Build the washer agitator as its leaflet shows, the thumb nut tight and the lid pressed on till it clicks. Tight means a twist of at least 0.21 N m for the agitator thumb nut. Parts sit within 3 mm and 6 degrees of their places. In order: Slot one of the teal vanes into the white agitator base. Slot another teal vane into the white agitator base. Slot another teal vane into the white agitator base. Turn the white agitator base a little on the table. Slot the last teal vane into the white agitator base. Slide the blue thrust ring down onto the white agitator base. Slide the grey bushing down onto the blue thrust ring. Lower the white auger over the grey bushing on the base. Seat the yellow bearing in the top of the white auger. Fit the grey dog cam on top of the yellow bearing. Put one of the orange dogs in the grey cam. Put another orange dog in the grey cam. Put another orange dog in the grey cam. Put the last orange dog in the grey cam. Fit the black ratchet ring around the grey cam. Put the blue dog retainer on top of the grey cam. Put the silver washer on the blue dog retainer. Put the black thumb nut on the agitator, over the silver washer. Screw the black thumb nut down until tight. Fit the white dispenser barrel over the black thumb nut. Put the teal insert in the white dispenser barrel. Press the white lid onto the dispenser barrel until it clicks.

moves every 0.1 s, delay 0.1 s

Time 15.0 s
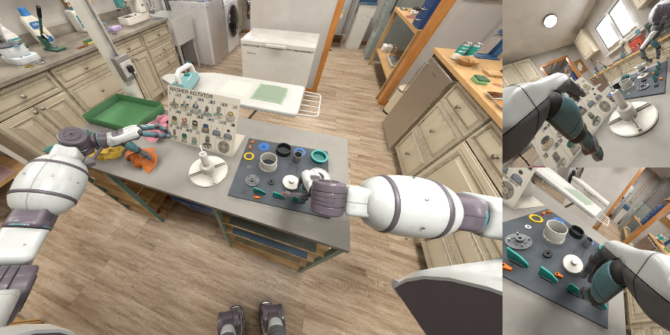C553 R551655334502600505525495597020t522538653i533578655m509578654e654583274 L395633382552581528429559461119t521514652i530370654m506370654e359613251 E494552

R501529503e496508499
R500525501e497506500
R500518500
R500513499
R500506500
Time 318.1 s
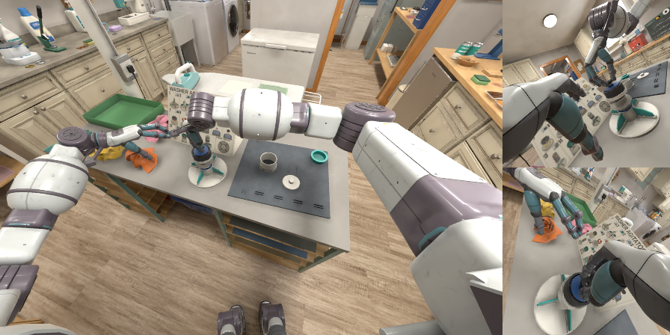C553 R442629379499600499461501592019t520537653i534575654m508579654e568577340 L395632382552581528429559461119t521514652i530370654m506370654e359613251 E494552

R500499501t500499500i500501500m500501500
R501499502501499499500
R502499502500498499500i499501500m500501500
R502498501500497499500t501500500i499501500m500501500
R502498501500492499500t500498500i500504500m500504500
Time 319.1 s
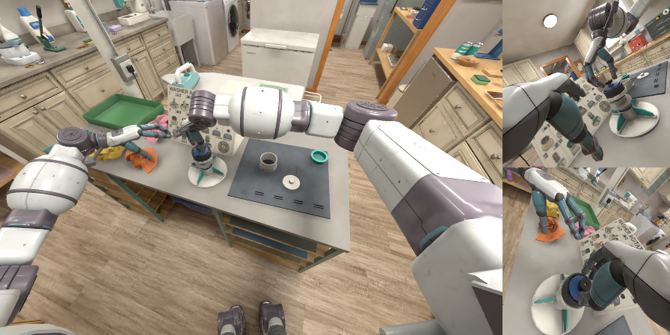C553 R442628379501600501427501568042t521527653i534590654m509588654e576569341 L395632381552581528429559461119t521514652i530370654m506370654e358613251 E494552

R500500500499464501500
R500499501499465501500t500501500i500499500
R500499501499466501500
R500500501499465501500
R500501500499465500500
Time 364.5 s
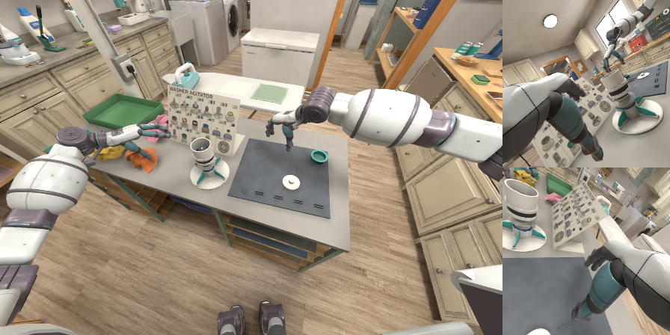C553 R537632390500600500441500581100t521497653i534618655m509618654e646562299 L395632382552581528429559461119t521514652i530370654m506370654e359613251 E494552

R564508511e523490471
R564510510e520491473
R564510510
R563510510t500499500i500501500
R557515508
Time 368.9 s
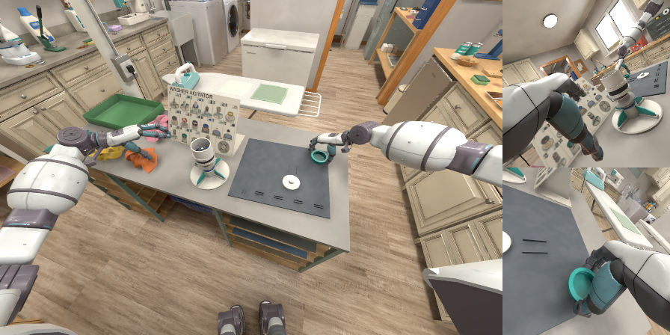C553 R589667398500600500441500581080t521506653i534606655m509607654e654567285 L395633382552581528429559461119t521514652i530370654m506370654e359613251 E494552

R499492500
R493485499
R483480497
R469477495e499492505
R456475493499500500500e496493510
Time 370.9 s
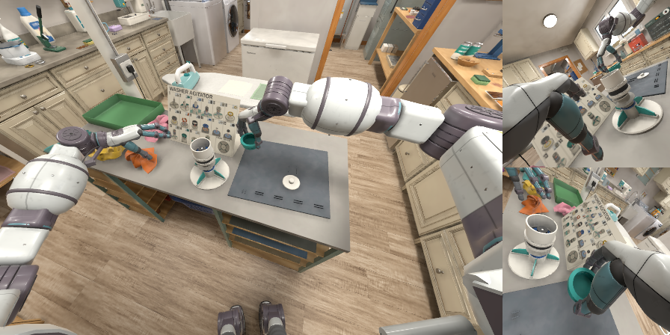C553 R491621383503600496441505581080t521506653i534606655m509606654e613565328 L395633382552581528429559461119t521514652i530370654m506370654e359613251 E494552

R438478492500499500500e448492528
R438478492e446491526
R440480491499500500500e445493523
R445485492e448495518
R453494494500500500500e455498513
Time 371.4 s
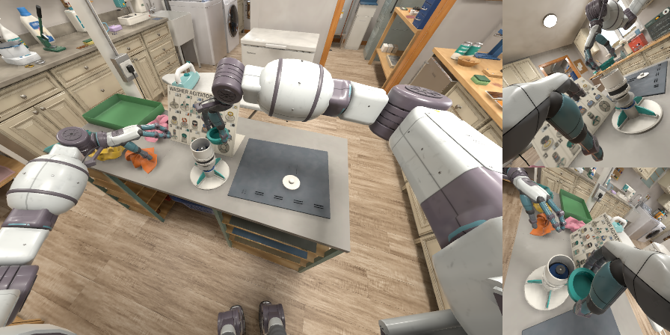C553 R459609378504600494441507580080t521506653i534606655m509606654e585561341 L395633381552581528429559461119t521514652i530370654m506370654e359613251 E494552

R467505496e468503507
R481512497
R493512499
R498509499
R500505500
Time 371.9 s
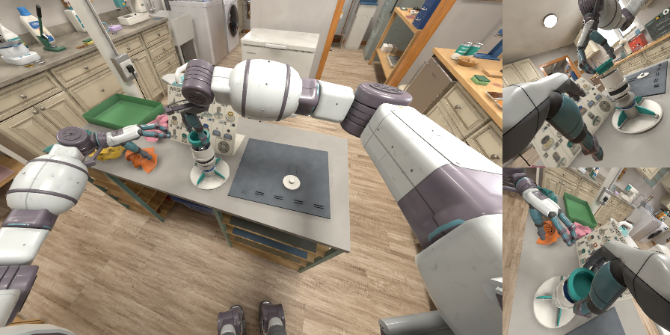C553 R446613376504600494441507580080t521506653i534606655m509606654e575564342 L395633382552581528429559461119t521514652i530370654m506370654e359613251 E494552

hold
hold
hold
hold
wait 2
R499503499499500499500
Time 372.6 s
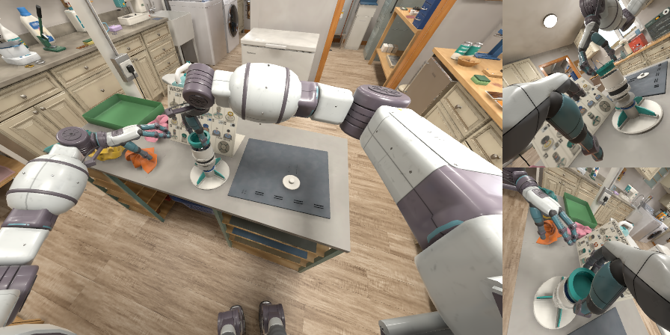C553 R446613377504600495441507580080t521506653i534606655m509606654e575564342 L395632382552581528429559461119t521514652i530370654m506370654e359613251 E494552

R498506498498500498500
R498507498
R499506499
R500504501
R499502502
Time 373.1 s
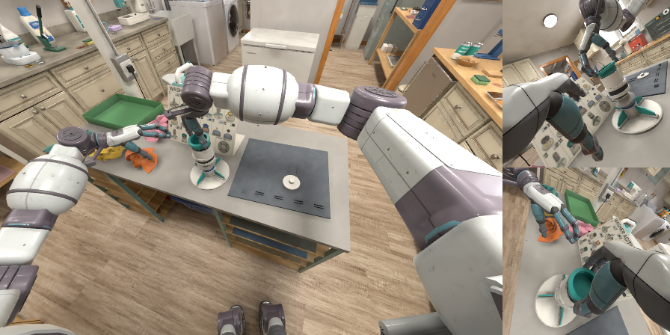C553 R446616376506600493441509580080t521506653i534606655m509606654e574565342 L395633382552581528429559461119t521514652i530370654m506370654e359613251 E494552

R499501502
R498502501
R500502500502500502500
R501502498504500503500i499488499m499488498
R503503497504500503500
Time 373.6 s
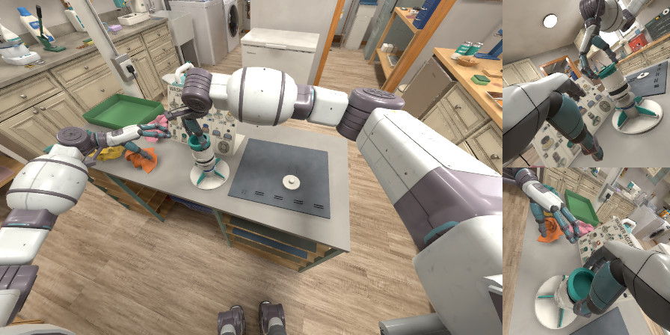C553 R445617377504600495441507580080t521506653i534606655m509606654e575567342 L395633382552581528429559461119t521514652i530370654m506370654e359613251 E494552

R503503497503500502500
R501504498
R500505499
R500507500
R500507500
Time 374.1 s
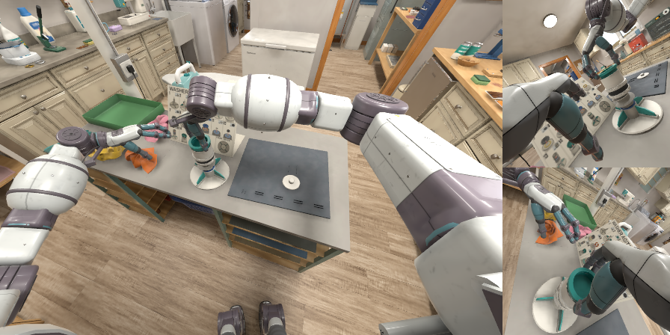C553 R446619376502600498441502581079t521506653i534606654m508606654e577569341 L395632382552581528429559461119t521514652i530370654m506370654e359613251 E494552

R500505500
R499504500e500499500
hold
hold
hold
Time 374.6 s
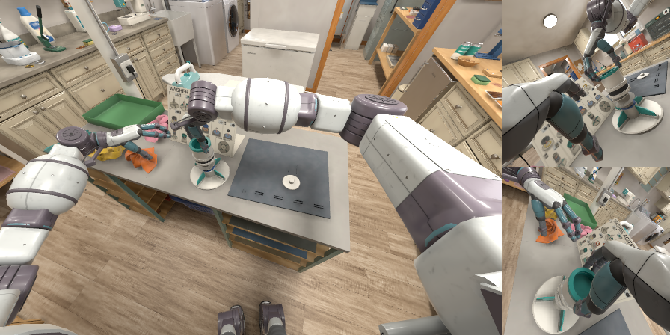C553 R445621376501600498441502581079t521506653i534606654m508606654e576569341 L395632382552581528429559461119t521514652i530370654m506370654e359613251 E494552

hold
R500501500500500500500
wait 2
R500500500t501513500i499494500m500494500
R500499500t500499500i500499500m500499500
Ri500501500m500501500
hold
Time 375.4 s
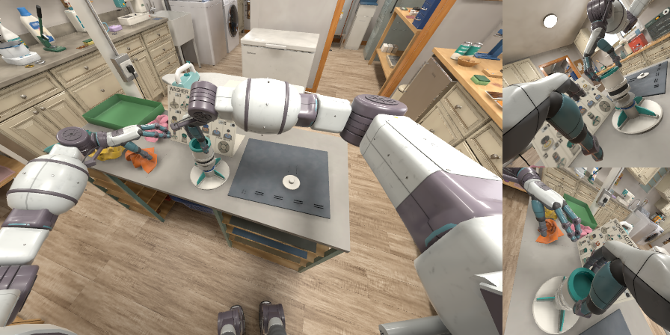C553 R446621376501600498441502581083t521503653i534607654m508607654e577569341 L395633382552581528429559461119t521514652i530370654m506370654e359613251 E494552

Rt500501500i500501500m500501500
Rt500499500i500501500m500501500
Rt500496500i500506500m500506500
Rt500492500i500511500m500511500
R500497500m500509500
R501493500t500501500i500501500m500501500
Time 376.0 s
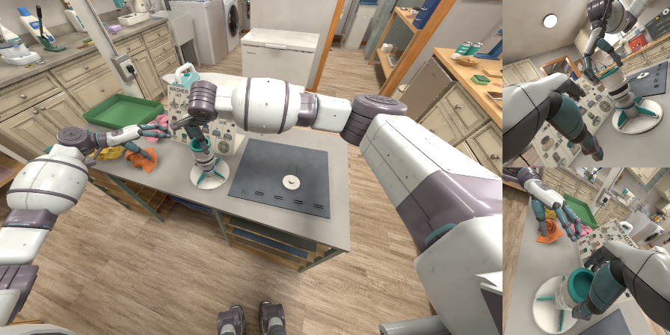C553 R445621376501600498441502581100t521497653i534617655m509617654e577569341 L395633382552581528429559461119t521514652i530370654m506370654e359613251 E494552

R506487499t500502500i500499500m501500500
R514484498i500498500m500499500
R525485496t500502500i500499500m500498500
R534489495t500504500i500497500e533492493
R541495495t500501500i500498500m500499500e540494489
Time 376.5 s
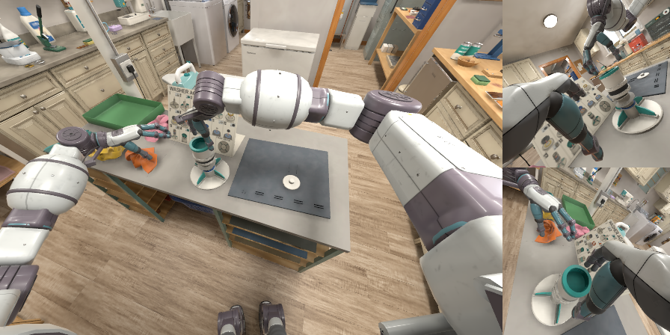C553 R455614374501600499441502581094t521501653i534615654m509615654e586565339 L395633382552581528429559461119t521514652i530370654m506370654e359613251 E494552

R545500495500500500500t500503500i500495500m500497500e544497485
R548505494t500505500i500495500m500495500e546500482
R549507494t500505500i500494500e547500480
R550511494t500504500i500495500m500495500e547501476
R551514495500500500500t500504500i500495500m500495500e547502473
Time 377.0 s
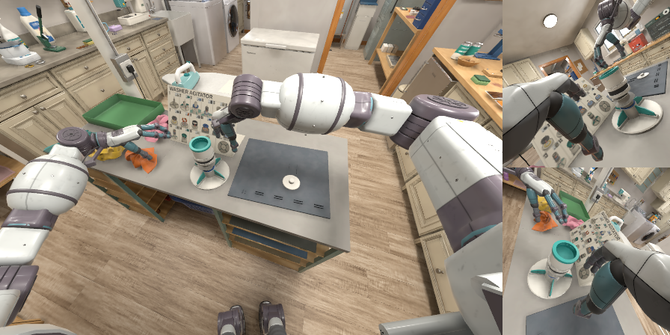C553 R480616371501600499441501581082t522506653i534607654m509610654e610565329 L395633381552581528429559461119t521514652i530370654m506370654e359613250 E494552

R553519496t500504500i500495500m500495500e547502469
R554524496t500505500i500495500m500495500e546503466
R554524496t500504500i500495500m500495500e544501464
R554526495t500505500i500495500m500495500e542500463
R552525493t500504500i500495500m500495500e539499463
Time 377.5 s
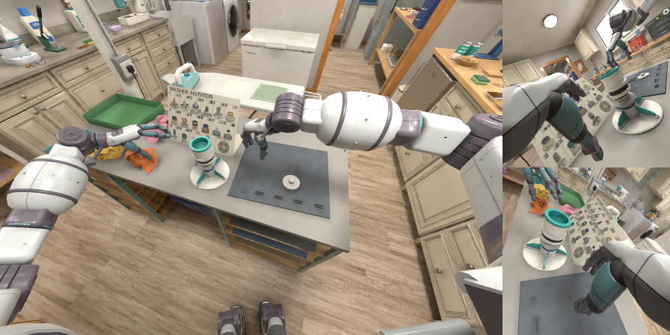C553 R508628369501600499441501581068t522512653i534600654m509602655e634566311 L395633382552581528429559461119t521514652i530370654m506370654e359613251 E494552

R550520493t500505500i500495500m500495500e536496463
R546516491500500500500t500504500i500495500m500495500e532494464
R544515490t500505500i500495500m500495500e529492465
R542513488t500507500i500495500m500495500
R540512488t500505500i500495500m500495500
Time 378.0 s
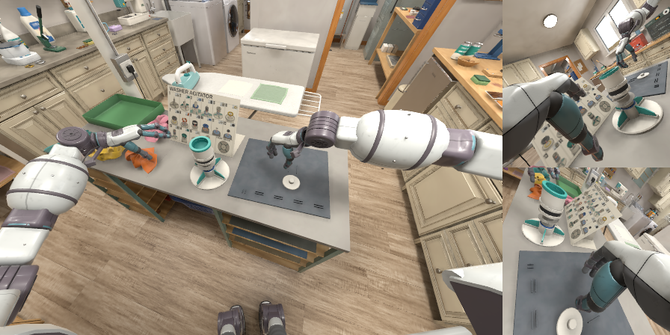C553 R533637364500600500441500581053t522520653i534592654m509594655e651563292 L395633382552581528429559461119t521514652i530370654m506370654e359613251 E494552

R536515489500500500500t500504500i500496500m500495500
R531520491t500504500i500497500m500495500
R522524494t500504500i500498500
R514524496t500505500
R506519498t500501500
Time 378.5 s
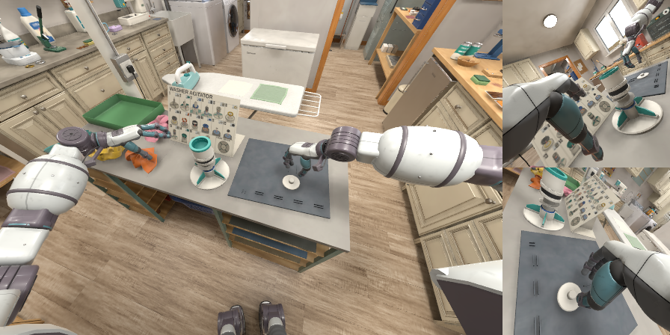C553 R547648359500600500441500581041t522526653i534587654m509588655e658562280 L395633382552581528429559461119t521514652i530370654m506370654e359613251 E494552

R502511500t500506499i500496500m500496499
R500505500t500502500i500500501m501500500
R500502500t500505500i500498500m500498500
Rt500499500i500502500m500502500
Rm500501500
hold
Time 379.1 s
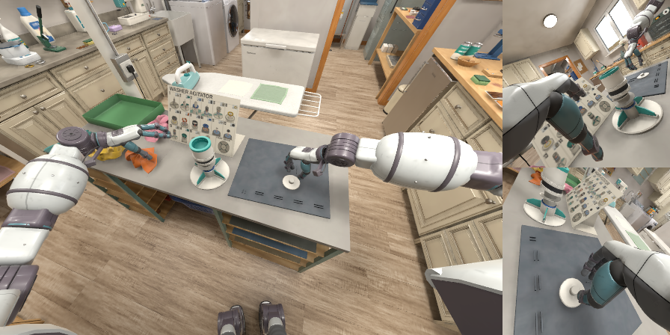C553 R548651359500600500441500581037t522529653i534587655m509587654e658563280 L395633382552581528429559461119t521514652i530370654m506370654e359613251 E494552

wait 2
R500505500
R500512500
R500521501e497506504
R499526501e496508505
R499527501e495510505
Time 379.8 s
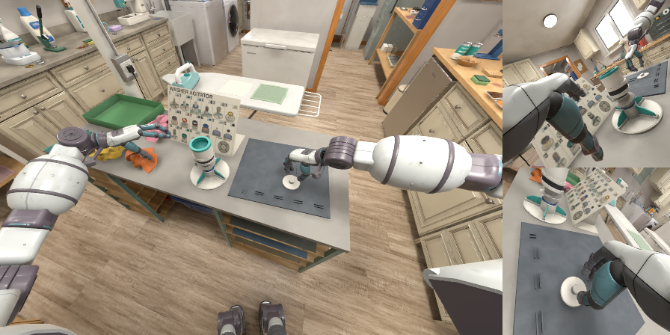C553 R548657359500600500441500581038t522528653i534587655m509587654e656566282 L395633382552581528429559461119t521514652i530370654m506370654e359613251 E494552

R500524500
R501518500
R500511500
R500505500
hold
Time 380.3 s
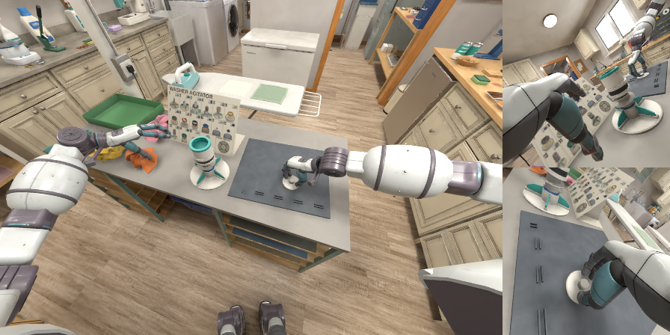C553 R547666360500600500441500581038t522528653i534587655m509587654e655569283 L395632382552581528429559461119t521514652i530370654m506370654e359613251 E494552

R500500500
Rt500501500i500498500m500499500
Rt500504500i500495500m500496500
Ri500495500
Rt500504500i500494500m500495500
Rt500503500i500494500m500495500
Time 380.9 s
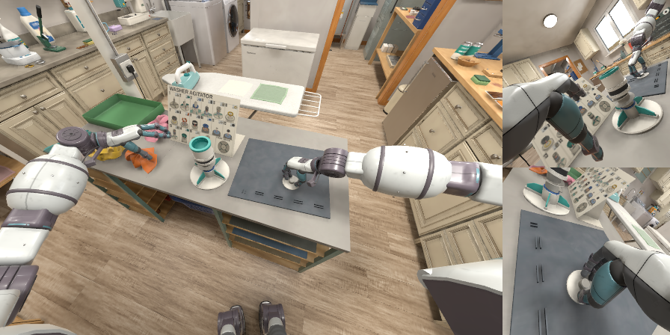C553 R547667359500600500441500581030t522532653i534582655m509583654e655569282 L395632382552581528429559461119t521514652i530370654m506370654e359613251 E494552

Rt500503500i500494500
Rt499503500i500494500m500495500
Rt499503500i500494500m500495500
Rt500504500i500497500
Rt500499500i500500499m500495500
